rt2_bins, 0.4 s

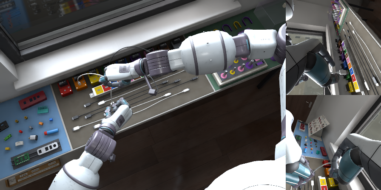R 617 97 267, 15 31 -94, 43 83 34, 0, tips 24 49 134, 28 65 136, 9 56 79. L 549 117 201, 74 9 -67, -20 98 -9, 14, tips 21 -34 153, 23 -82 155, 9 -54 92. Base. Camera 148 151 1299, 34 -14 -93, -39 -92 0

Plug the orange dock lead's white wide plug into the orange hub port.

0 128 128 128 128 128 128 255 128 128 128 128 128 128 128 128 128 130 127 126 129 128 131 225 128 128 128 128 128 128 128 128 128 128 128 128
